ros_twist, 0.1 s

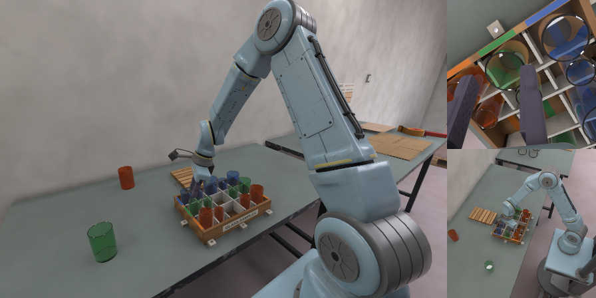R 527 61 122, 12 32 -94, 94 -34 0, 40. Base. Camera -4 315 476, 76 -54 -35, -58 -82 1

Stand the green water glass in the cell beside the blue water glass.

twist: {linear: {x: 0.022, y: 0.235, z: 0.022}, angular: {x: -0.01, y: -0.02, z: -0.04}}
gripper: {position: 0.069}
cmd_vel: {linear: {x: 0.000, y: 0.000}, angular: {z: 0.00}}
